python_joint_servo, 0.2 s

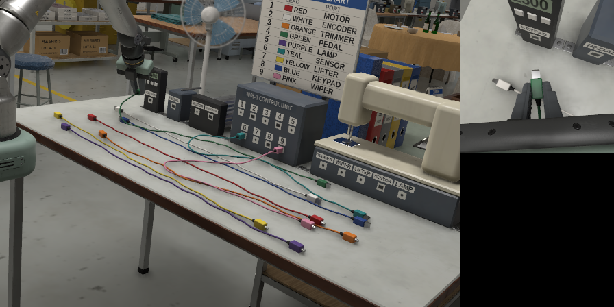R joints -16 44 0 91 16 17 -23, 692 204 896, 45 21 -87, 42 -91 0, 15. Torso joints 514. Base. Camera -611 -1223 1364, 75 58 -32, 64 -75 14
arm.servo_j([-0.277, 0.759, 0.000, 1.584, 0.282, 0.294, -0.404])
arm.gripper.move(0.015)
torso.move(0.514)
base.move(0.000, 0.000, 0.000)

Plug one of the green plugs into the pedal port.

arm.servo_j([-0.337, 0.769, -0.120, 1.589, 0.306, 0.272, -0.277])
arm.gripper.move(0.000)
